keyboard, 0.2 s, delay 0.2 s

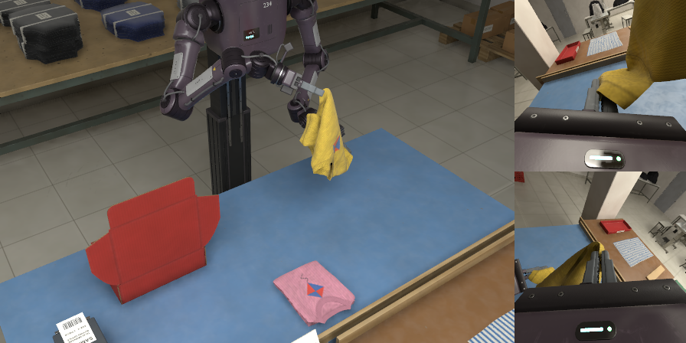R 184 831 1523, 91 37 -17, 2 -46 -89, 4. L 308 1134 1636, 58 19 -79, -78 38 -49, 3. Base. Camera 1350, -1 60 80, 100 1 0

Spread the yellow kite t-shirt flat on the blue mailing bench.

R> a5 f3 s4 L> d6 r19 w5 i3 e4 l5 z2
